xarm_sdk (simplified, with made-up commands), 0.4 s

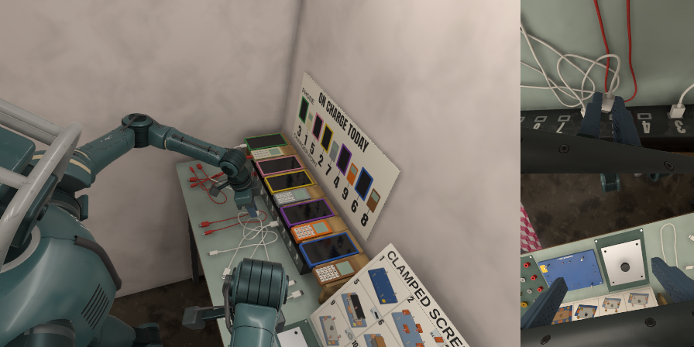R 362 -206 268, 0 0 -100, 0 100 0, 110. L 542 257 55, 32 -11 -94, 35 94 1, 15. Base. Camera 257 -405 866, 30 68 -67, 94 -33 9
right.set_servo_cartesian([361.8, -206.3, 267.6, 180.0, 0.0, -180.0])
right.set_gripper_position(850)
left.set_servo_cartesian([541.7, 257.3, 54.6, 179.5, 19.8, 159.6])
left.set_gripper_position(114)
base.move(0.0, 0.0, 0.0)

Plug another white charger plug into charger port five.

right.set_servo_cartesian([361.9, -206.3, 267.6, 180.0, 0.0, -180.0])
left.set_servo_cartesian([570.8, 260.7, 35.9, 179.7, 20.3, 180.5])
left.set_gripper_position(53)
base.move(0.3, 0.0, 0.0)
